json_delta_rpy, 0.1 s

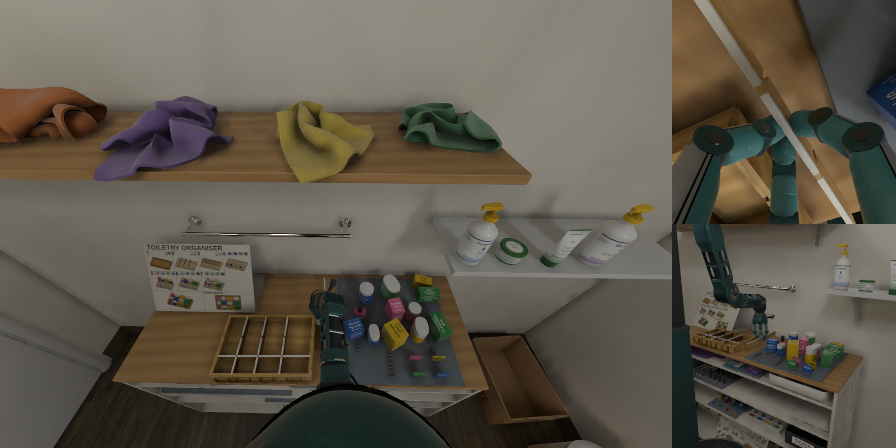R 492 108 57, 1 -4 -100, -73 -68 2, 0, tips 0 -6 152, 11 6 152, -6 3 152. Base. Head 8 44. Camera 112 11 943, 71 10 -69, 14 -99 0

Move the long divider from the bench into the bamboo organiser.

{"arm": {"position": {"x": -5.8, "y": 9.6, "z": 12.6}, "rotation": {"roll": 0.0, "pitch": -0.1, "yaw": 5.0}, "grip": 0.13}}
